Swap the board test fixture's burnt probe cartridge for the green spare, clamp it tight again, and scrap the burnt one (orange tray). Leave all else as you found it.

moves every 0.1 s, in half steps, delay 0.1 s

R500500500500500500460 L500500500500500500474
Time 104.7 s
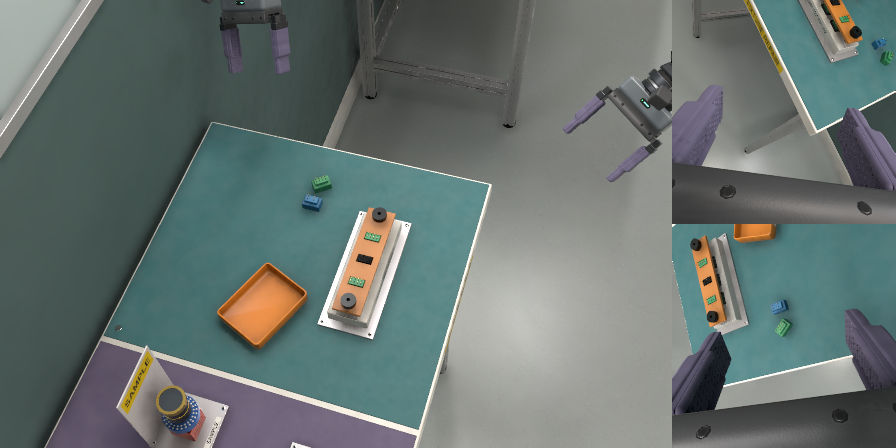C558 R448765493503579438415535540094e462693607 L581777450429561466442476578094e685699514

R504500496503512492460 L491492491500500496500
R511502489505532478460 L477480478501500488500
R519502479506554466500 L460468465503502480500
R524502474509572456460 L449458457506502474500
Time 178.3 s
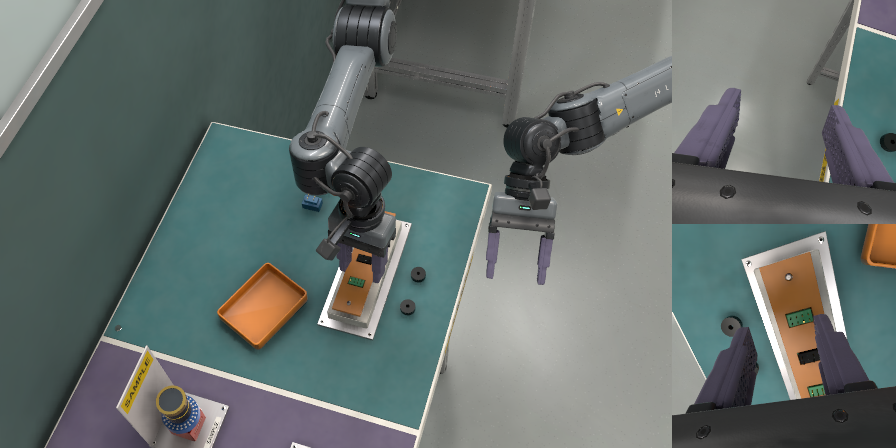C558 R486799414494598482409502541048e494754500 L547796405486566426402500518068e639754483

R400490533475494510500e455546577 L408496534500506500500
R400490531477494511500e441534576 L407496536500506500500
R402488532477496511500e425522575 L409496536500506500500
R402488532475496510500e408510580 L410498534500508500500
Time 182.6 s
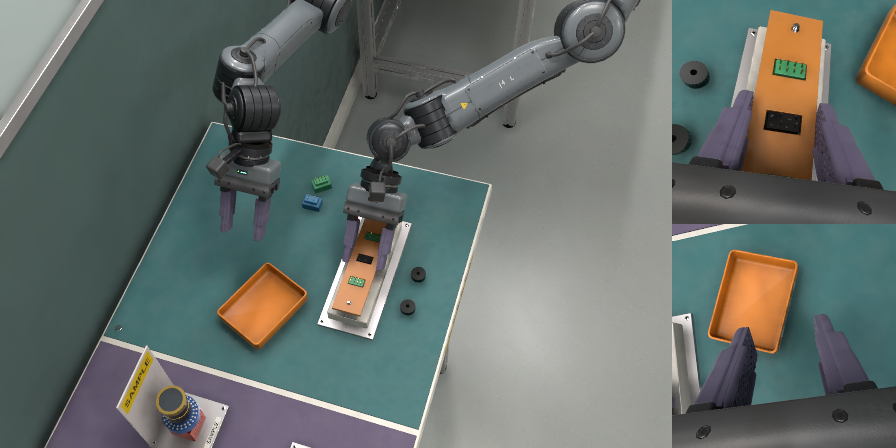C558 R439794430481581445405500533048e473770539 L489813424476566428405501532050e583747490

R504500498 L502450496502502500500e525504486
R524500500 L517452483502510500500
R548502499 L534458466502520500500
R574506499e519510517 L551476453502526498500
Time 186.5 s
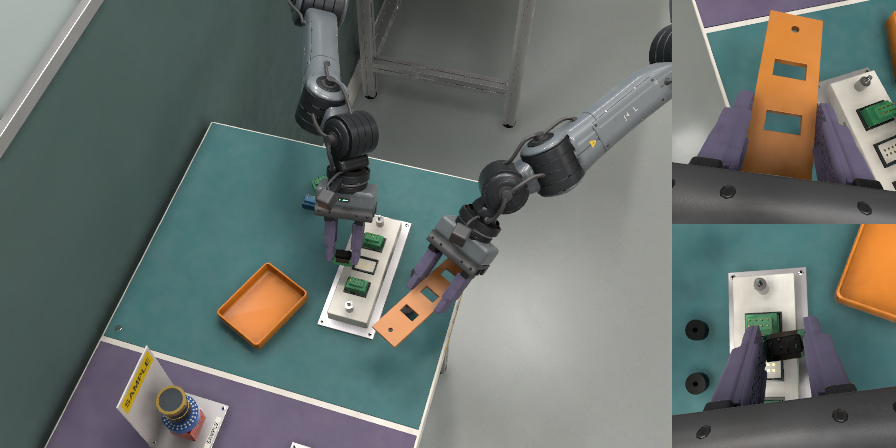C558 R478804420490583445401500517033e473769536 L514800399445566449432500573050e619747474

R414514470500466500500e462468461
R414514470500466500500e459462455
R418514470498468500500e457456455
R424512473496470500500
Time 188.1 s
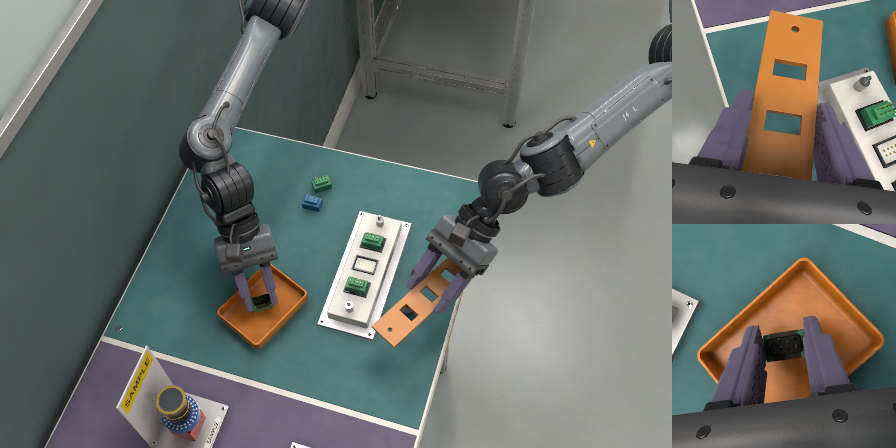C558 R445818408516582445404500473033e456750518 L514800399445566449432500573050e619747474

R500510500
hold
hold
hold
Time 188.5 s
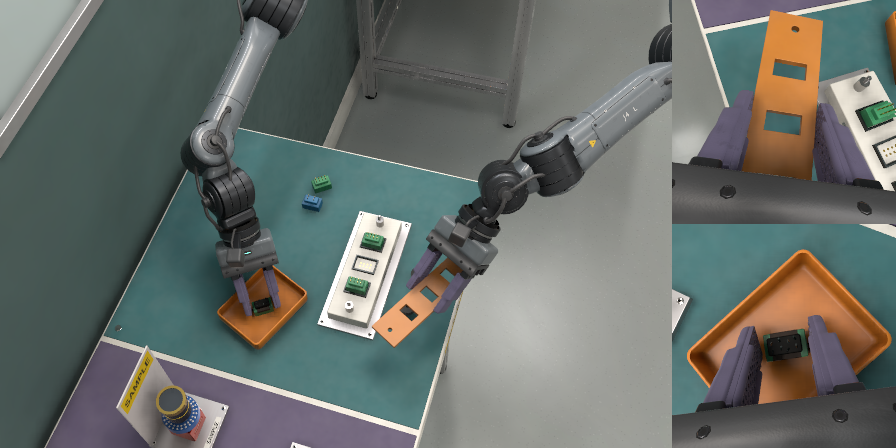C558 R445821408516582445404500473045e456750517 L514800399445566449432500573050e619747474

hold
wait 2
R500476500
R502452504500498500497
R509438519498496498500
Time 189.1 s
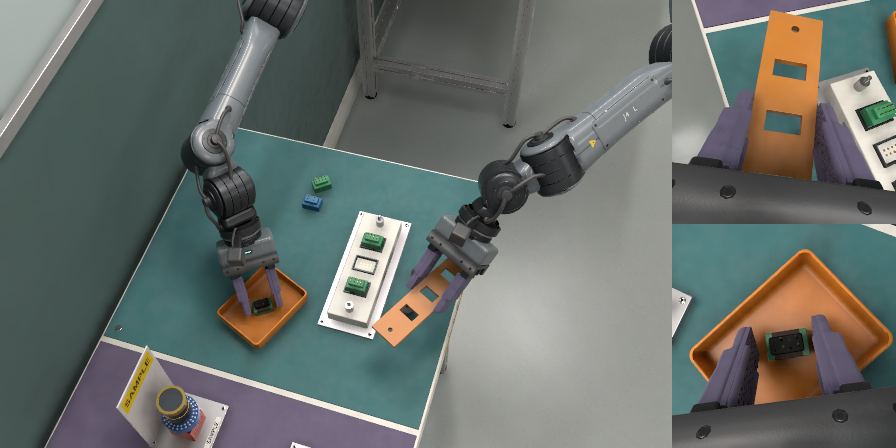C558 R445819408516582445404500473045e455750518 L514800399445566449432500573050e619747474

R523438540494494496500
R540456563492492495500
R549474579490490495500e492536594
R552482586488488495500e497534600
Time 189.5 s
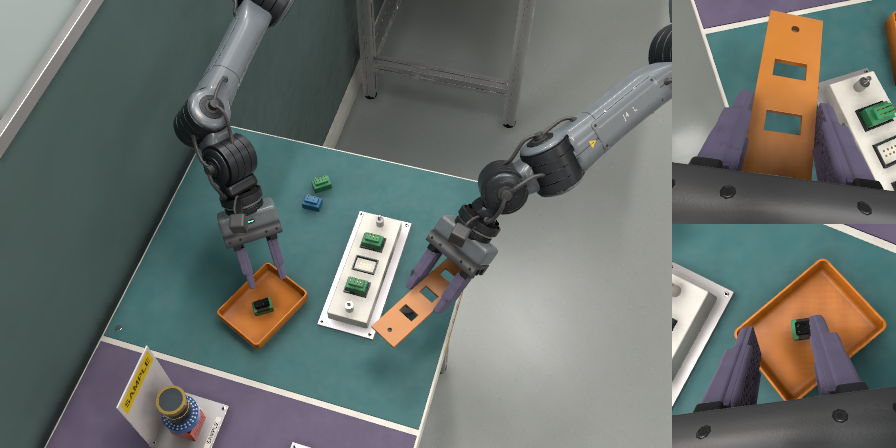C558 R450806416519580443405500469042e451753529 L514800399445566449432500573050e619747474

R552484586488488493500e497526600
R550484586488488493500e501518600
R548488587488490495500e505514603
R540494591490494495500e511508607
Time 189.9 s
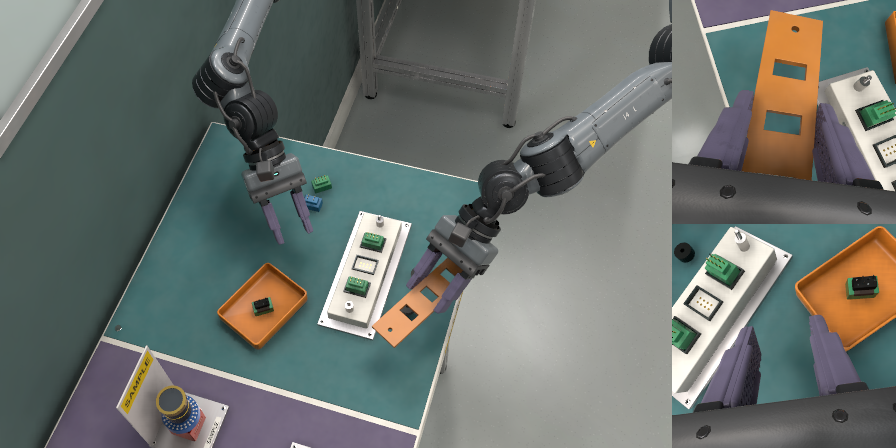C558 R462802435527574438408501461042e450759552 L514800399445566449432500573050e619747474

R530502592490500495500e519504609
R518510595492504497500e527500614
R510516597496508498500e535496613
R504520592496510498500e543490607
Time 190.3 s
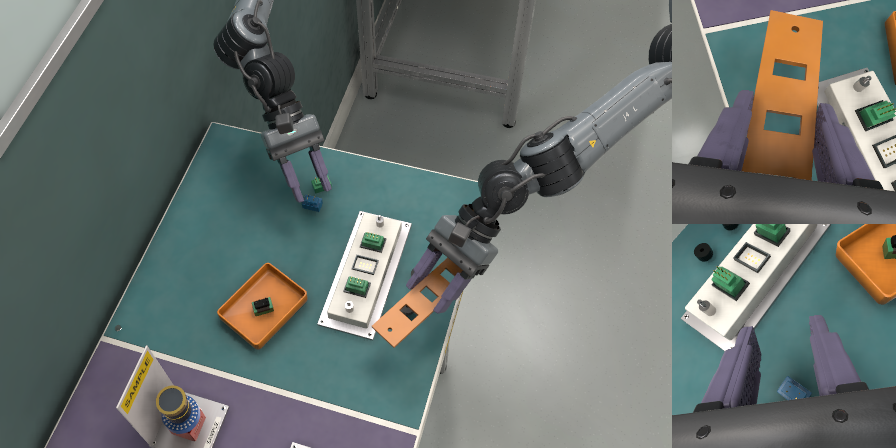C558 R469802455529569433408500460042e454760576 L514800399445566449432500573050e619747474

R501522582496510498500e546486595
R500530556498508500500
R500532528500504500500
R501520508
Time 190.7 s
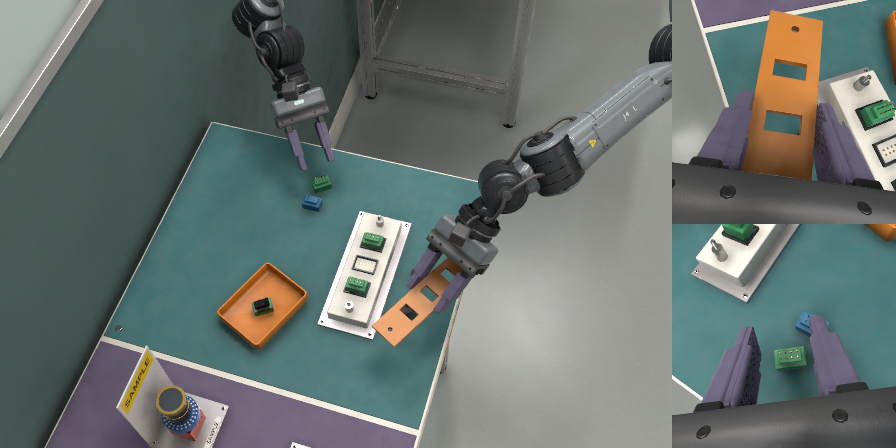C558 R469807473524567430406500467042e464757596 L514800400445566449432499573050e619747474

hold
R498502500
hold
R500502498
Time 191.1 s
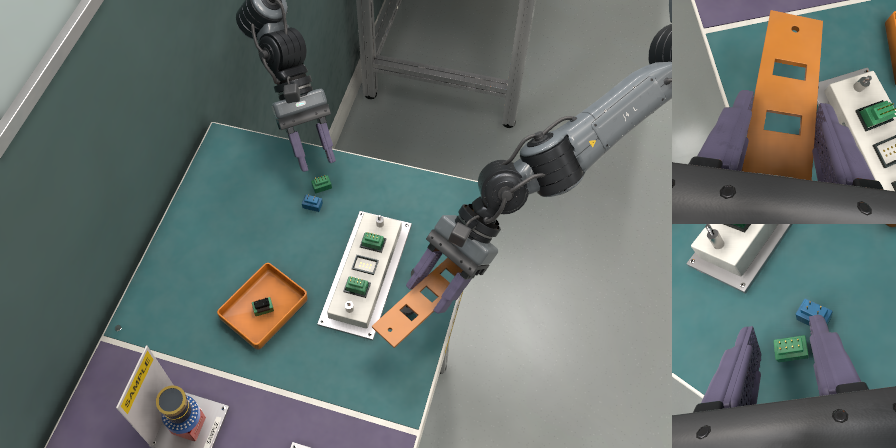C558 R469810474524567430405500467042e465758597 L514800399445566449432500573050e619747474

R502516494
R503532490
R503538490500502500500
R503536490
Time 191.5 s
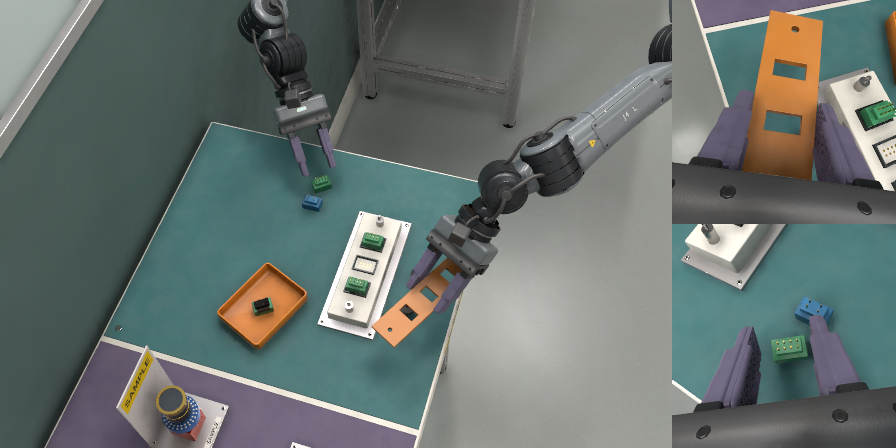C558 R469813473524567430405500467042e466759595 L514800399445566449432500573050e619747474

R503530492
R500522494500500500480
R500512496
R500506498e508506499
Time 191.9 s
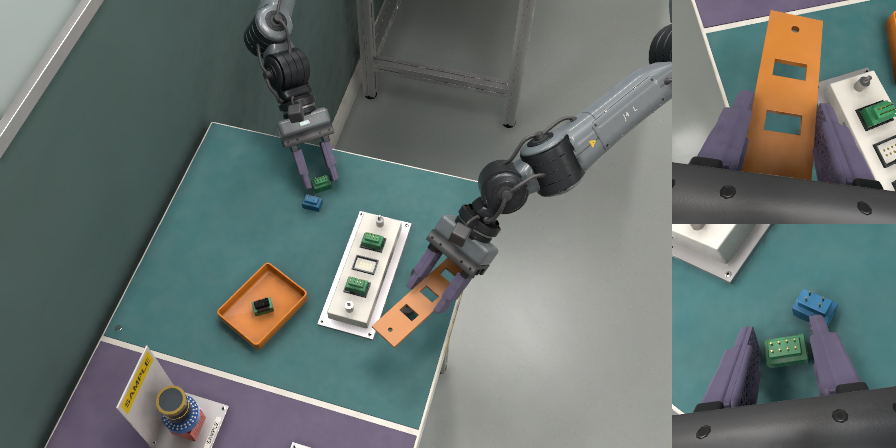C558 R470820471524567430405500468042e467761593 L514800399445566449432500573050e619747474

R500502500
hold
hold
hold
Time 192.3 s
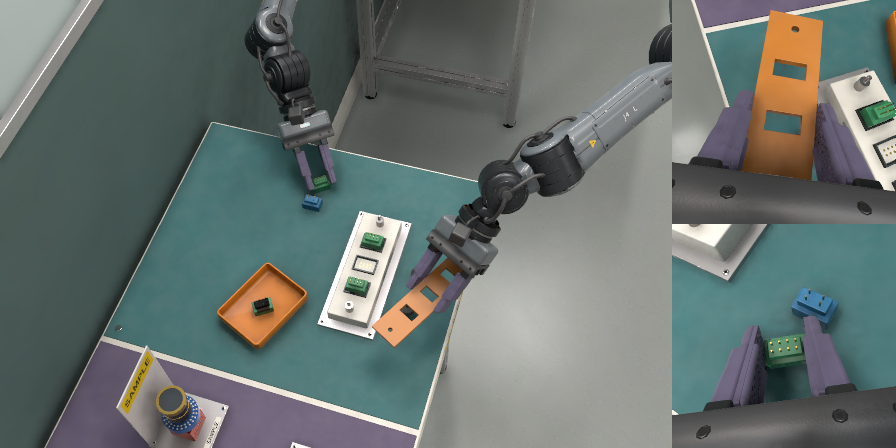C558 R470821471524567430405500468033e468762593 L514800399445566449432500573050e619747474

hold
R500478500
R500452500
R500428500
R500416494500502500500e480486503
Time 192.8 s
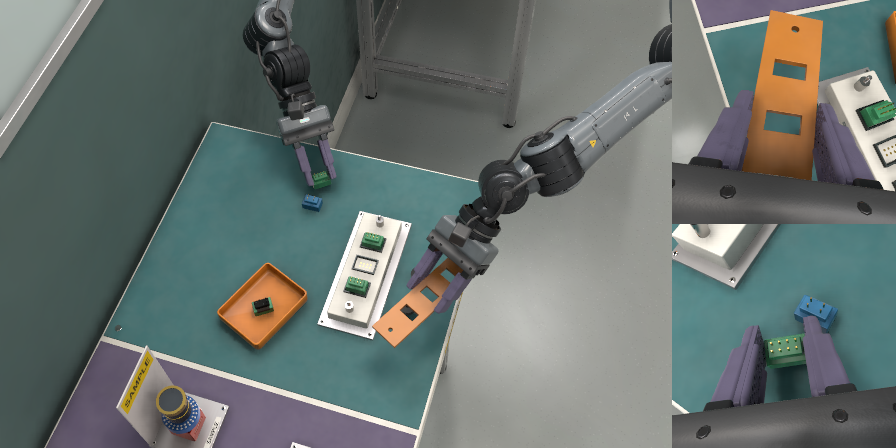C558 R470816471524567430405500468033e466760593 L514800399445566449432500573050e619747474

R510430471502510500500e493506480
R524456443504520500500
R531478424504528500500
R531494420504532500500
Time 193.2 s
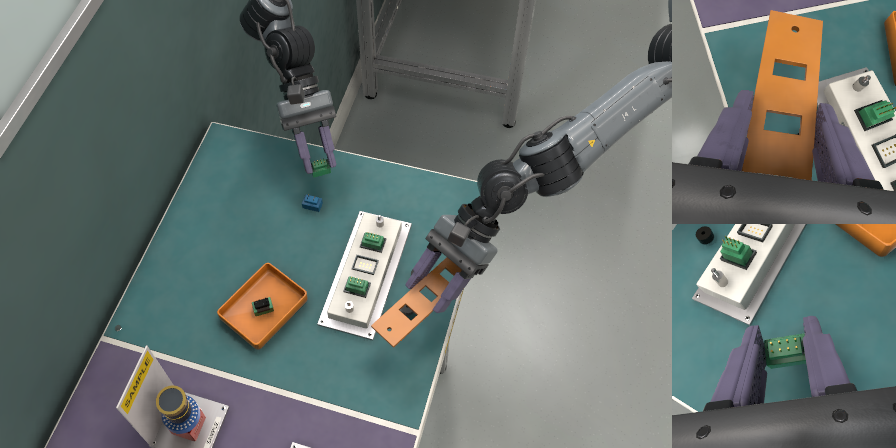C558 R472801465518568429403500476033e465761589 L514800400445566449432500573050e619747474

R534500418502532502500
R534500418502532502500
R534500418500534502500
R534500418498534502500e493508423
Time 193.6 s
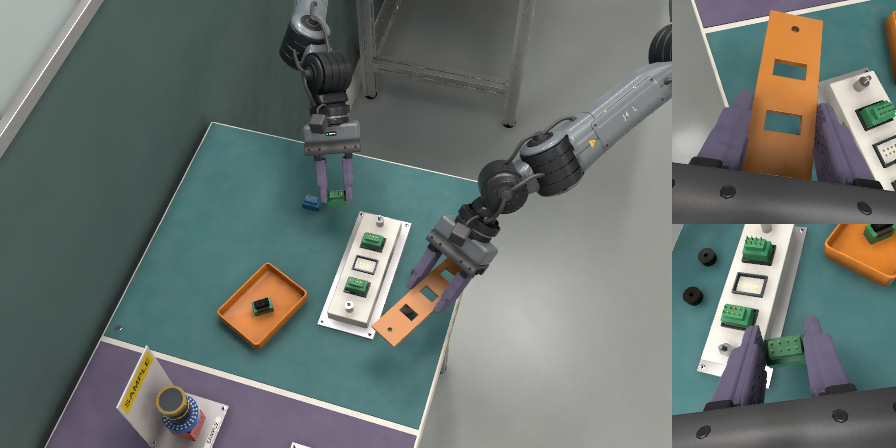C558 R479800447500570429400500500033e474770574 L514800400445566449432500573050e619747474

R533500420496532502500e452488405
R527504424494530502500e455482395
R520522441494524502500e470482410
R517540461496516502500e486488437
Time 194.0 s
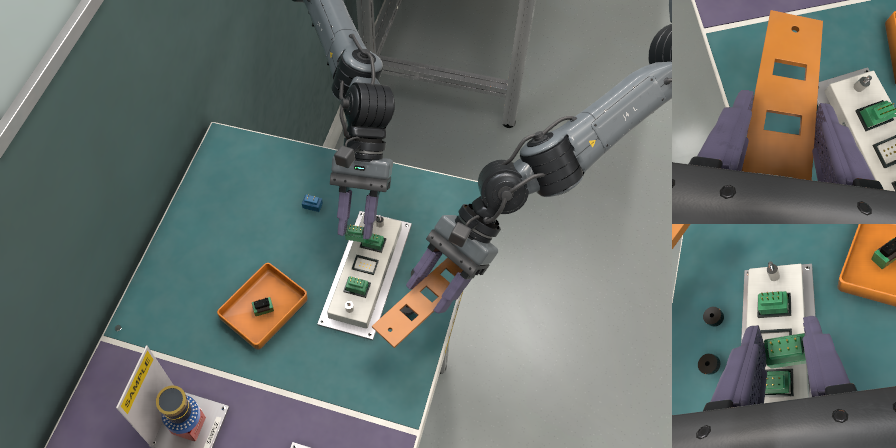C558 R486801429482568429403500524033e469770554 L514800399445566449432500573050e619747474

R505546482498508500500
R502538496
R502522500500500500500
R500508500
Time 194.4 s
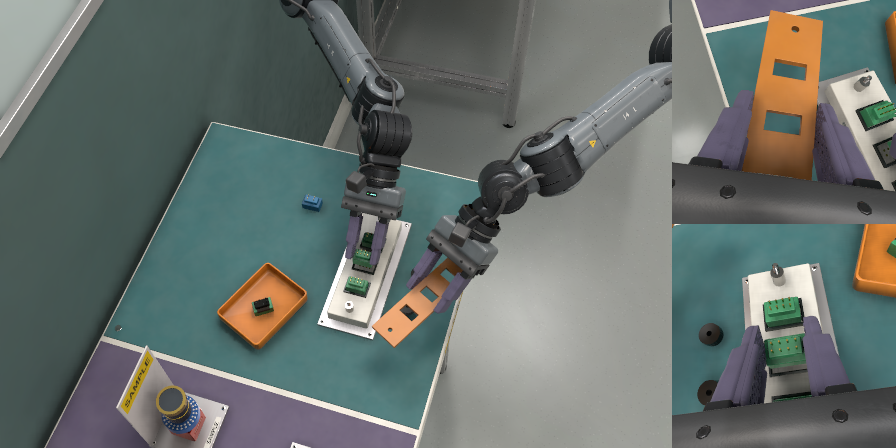C558 R489809423477567429405500531033e468769545 L514800399445566449432500573050e619747474

hold
hold
hold
R500502502500502500500
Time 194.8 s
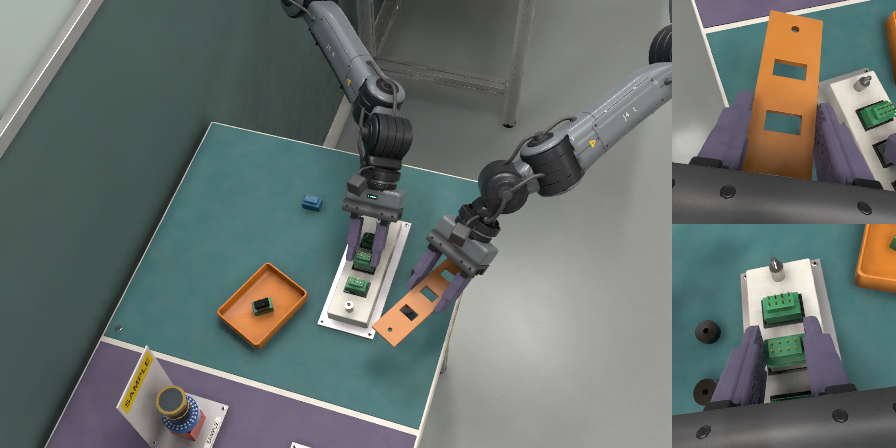C558 R489810423477567429405500531033e468769545 L514800399445566449432500573050e619747474

R500504502
R502506500
R502506500
R500504500
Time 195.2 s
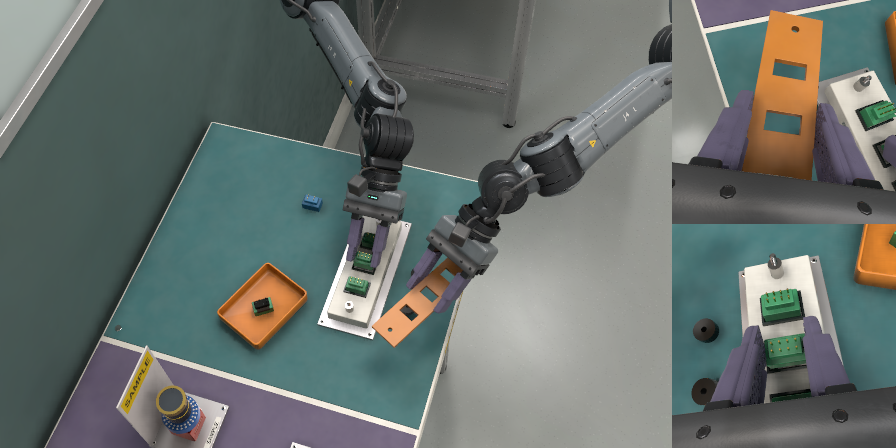C558 R489811424476567430405500532033e468769545 L514800399445566449432500573050e619747474

R500504500
R500506500
R500508500
R500508500
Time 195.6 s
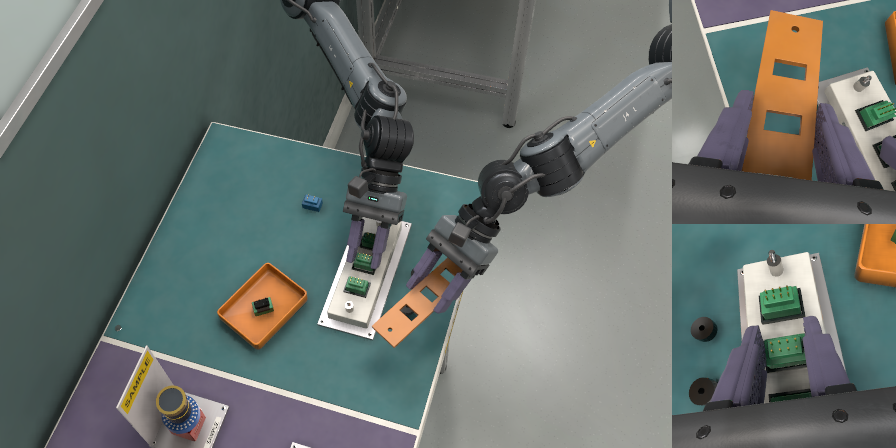C558 R489813423476567429405500532033e468769545 L514800399445566449432500573050e619747474

R500506500
R500504500
hold
hold
R500500500
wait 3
R500500500500500500515
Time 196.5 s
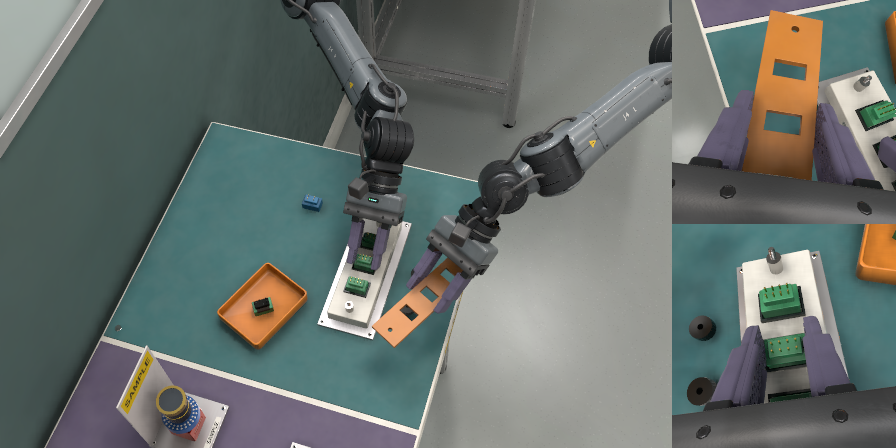C558 R489813423476567429405500532033e468769545 L514800399445566449432500573050e619747474

hold
hold
hold
hold
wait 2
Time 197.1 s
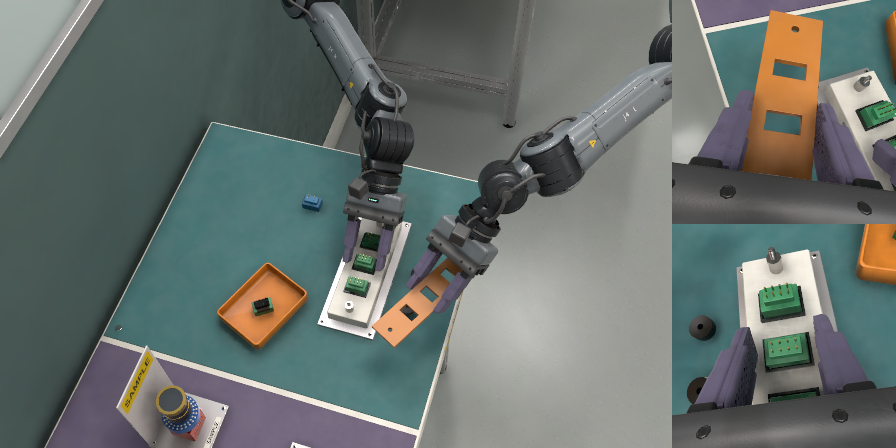C558 R489813424476567429405500532048e468769545 L514800399445566449432500573050e619747474

hold
R500478504
R500454506500500500492
R489434509502500500500
R473428510504500498500e491498515 L498500502
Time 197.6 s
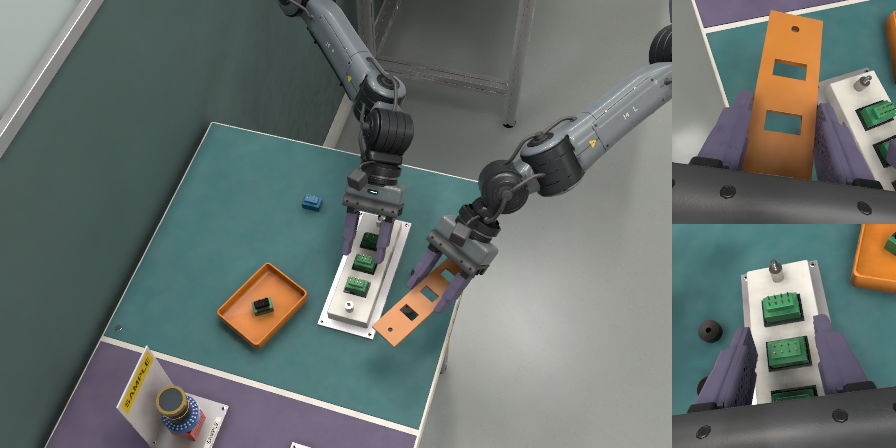C558 R489807425476567430405500532048e467768545 L514800399445566449432500573050e619747474

R443446508506500498500e512510529 L485500513500494498500
R419472509510500497500 L472502526502484498500
R403486510512500497500 L459502539502476498500
R399492507510500497500 L451502547502472496500
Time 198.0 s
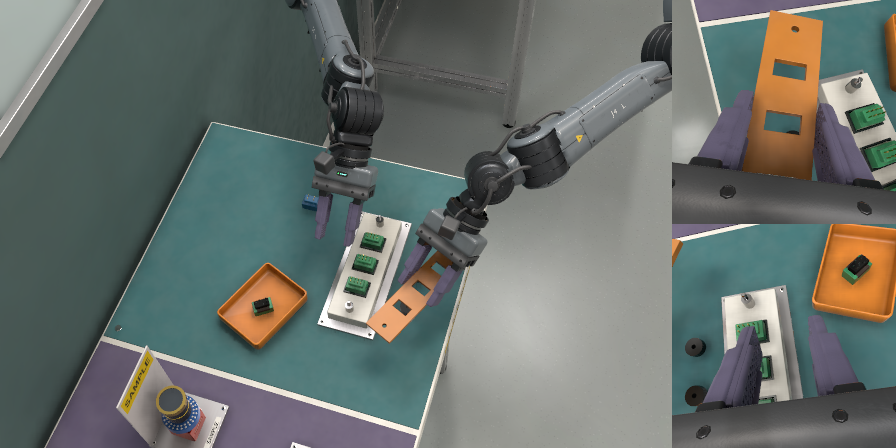C558 R475796427477572434405500532040e469770551 L510800403450567445426500567050e616748475

R401492507510502497500e557518484 L447500551500470498500
R403492508512502497500e555514464 L445502550498468498500
R407492508512500495500e539504450 L446504553498468500500
R411492508510500497500e513494449 L445504550498470502500
